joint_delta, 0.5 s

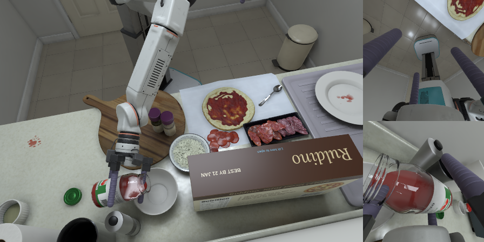R joints 112 6 -56 97 -2 32 -46, 563 -831 146, 43 -83 -35, 12 -33 94, 99. L joints 154 -1 42 85 10 -90 70, 545 -48 342, 0 0 -100, 0 -100 0, 116. Torso joints 790. Camera 812 -807 777, -34 38 -86, 82 57 -7

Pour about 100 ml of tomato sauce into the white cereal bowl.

R482488483496485495478491 L501501500501500501500500
